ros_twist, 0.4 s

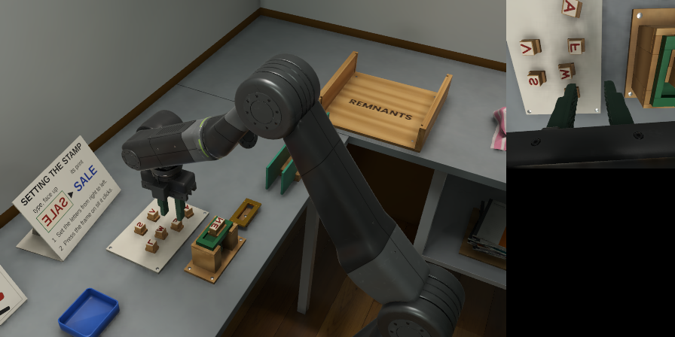R 622 141 104, 0 -1 -100, -89 -45 1, 31. Base. Camera -192 577 995, 59 -49 -64, -63 -77 1

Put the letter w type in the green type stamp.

twist: {linear: {x: 0.075, y: 0.043, z: -0.086}, angular: {x: 0.00, y: 0.00, z: 0.04}}
gripper: {position: 0.031}
cmd_vel: {linear: {x: 0.000, y: 0.000}, angular: {z: 0.000}}
